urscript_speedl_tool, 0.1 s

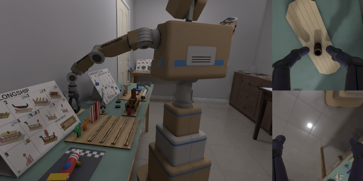R 547 108 1326, 0 100 0, -95 0 -32, 126, tips 0 -74 146, 0 74 147. L -428 401 973, 0 100 0, -85 0 53, 33, tips 0 25 146, 0 -24 146. Base. Camera 423, 0 25 97, 100 -2 0

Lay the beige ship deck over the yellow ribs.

speedl(in_tool([0.000, 0.000, 0.000, 0.00, 0.00, 0.00]), a=5) # right
rq_move(0) # right
set_thumb([0.000, 0.000, 0.000]) # right
set_index([0.000, 0.000, 0.000]) # right
speedl(in_tool([0.000, 0.000, 0.000, 0.00, 0.00, 0.00]), a=5) # left
rq_move(206) # left
set_thumb([0.000, 0.000, 0.000]) # left
set_index([0.000, 0.000, 0.000]) # left
set_base([0.000, 0.000, 0.00])
